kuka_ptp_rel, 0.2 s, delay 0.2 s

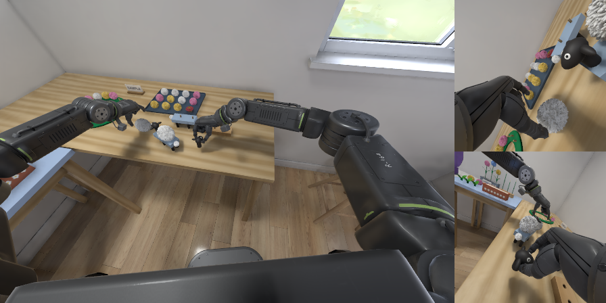R joints 79 24 -92 81 113 -34 -17, 543 71 75, -17 35 -92, 48 85 24, 11, tips 13 23 105, 13 54 106, 6 37 55, -8 34 50, -18 34 45. L joints 79 56 -89 75 77 -26 -11, 683 345 82, 37 14 -92, -82 52 -25, 48, tips 13 2 105, 12 -81 105, 5 -37 62, -8 -34 56, -18 -33 50. Torso joints 635. Base. Camera 129 -5 518, 61 -5 -79, -8 -100 0

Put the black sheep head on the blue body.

R: PTP_REL {A1 7.38, A2 -3.09, A3 -9.29, A4 1.00, A5 -17.87, A6 5.27, A7 30.27}
R: GRIP(0.0)
R: SET_little({little_x -0.2, little_y 1.0, little_z -0.6})
L: PTP_REL {A1 0.10, A2 0.04, A3 0.03, A4 0.07, A5 0.02, A6 -0.13, A7 0.01}
L: GRIP(48.2)
SET_torso({t1 -1.0})
